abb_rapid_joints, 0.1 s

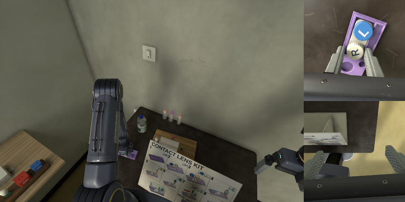R joints -26 -3 -23 112 -23 73 9, 337 -277 1121, 0 0 -100, 0 -100 0, 110. L joints 15 56 -22 112 6 5 78, 356 346 738, 0 0 -100, 95 32 0, 36. Torso joints 571. Base. Camera 48 34 1589, 66 29 -69, 40 -91 0
T_ROB_R: MoveAbsJ [-25.7,-3.5,-23.4,112.4,-22.5,73.0,9.4], vmax, fine, tool0;
T_ROB_R: g_MoveTo 110.0;
T_ROB_L: MoveAbsJ [14.6,56.5,-22.4,111.8,5.5,4.7,77.5], vmax, fine, tool0;
T_ROB_L: g_MoveTo 35.6;
Set_torso [570.9];
Set_base [0.0,0.0,0.0];

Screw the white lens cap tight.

T_ROB_L: MoveAbsJ [13.4,56.9,-23.6,111.8,17.6,4.7,89.1], vmax, fine, tool0;
Set_base [0.1,-0.1,0.0];
